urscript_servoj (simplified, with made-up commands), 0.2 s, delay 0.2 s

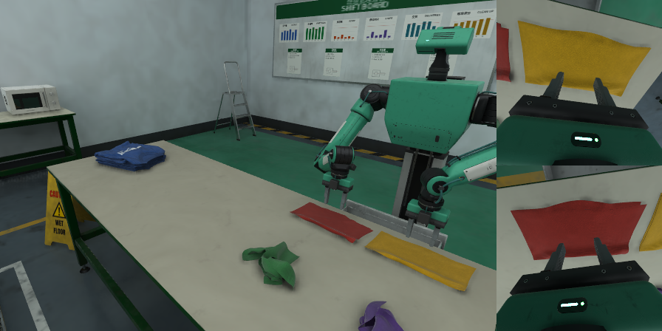R joints 33 17 -32 101 31 -116 35, 575 -154 881, 6 -1 -100, -6 100 -1, 58. L joints 101 29 -129 96 97 -56 62, 589 168 882, -1 0 -100, 0 100 0, 60. Torso joints 686. Base. Camera 1563 296 1459, -67 -64 -37, -69 72 0
right: servoj([0.5697, 0.2940, -0.5635, 1.7668, 0.5451, -2.0186, 0.6037])
right: rq_move(121)
left: servoj([1.7579, 0.5042, -2.2528, 1.6808, 1.6968, -0.9726, 1.0769])
left: rq_move(115)
set_torso([0.686])
set_base([0.000, 0.000, 0.0000])

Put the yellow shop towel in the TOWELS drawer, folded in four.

right: servoj([0.6399, 0.2892, -0.5756, 1.6399, 0.6060, -2.0160, 0.6741])
right: rq_move(114)
left: servoj([1.7581, 0.5045, -2.2530, 1.6821, 1.6961, -0.9721, 1.0781])
set_base([0.000, 0.000, 0.0001])
